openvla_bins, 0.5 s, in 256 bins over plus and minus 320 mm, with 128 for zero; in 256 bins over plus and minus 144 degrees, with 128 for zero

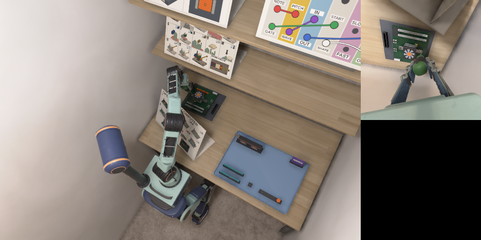R 42 -214 1887, 29 21 93, -96 2 29, 31. Base. Camera 1800, -19 -41 -89

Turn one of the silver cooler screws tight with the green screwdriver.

128 129 128 128 128 128 45 128 128 128
